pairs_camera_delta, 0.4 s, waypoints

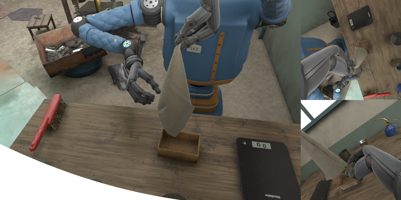R 11 -22 729, 76 63 -18, -61 58 -55, 19, tips 17 29 124, 25 65 124, 6 64 124, -14 65 121. L 78 -144 541, -70 57 44, -69 -37 -62, 0, tips 16 -40 124, 24 -52 125, 6 -46 124, -13 -48 121. Camera 1478, -4 -70 -71

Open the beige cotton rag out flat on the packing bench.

R: thumb thumb_x=+0 thumb_y=+0 thumb_z=+0 index index_x=+0 index_y=+0 index_z=+0 middle middle_x=+0 middle_y=+0 middle_z=+0 ring ring_x=+0 ring_y=+0 ring_z=+0 | L: thumb thumb_x=+3 thumb_y=-21 thumb_z=-9 index index_x=-1 index_y=+15 index_z=-6 middle middle_x=+0 middle_y=+5 middle_z=-3 ring ring_x=+0 ring_y=+0 ring_z=+0
